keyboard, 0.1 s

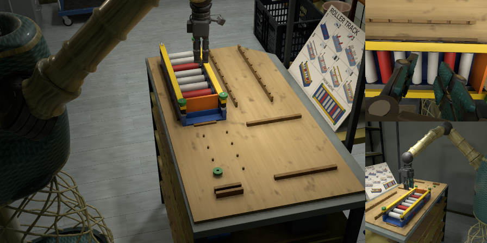R 27 819 1502, -2 100 0, -8 0 -100, 40. Base. Camera 989, -3 60 80, 100 5 0

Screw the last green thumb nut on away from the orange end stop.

> d1 f3 s24 q3
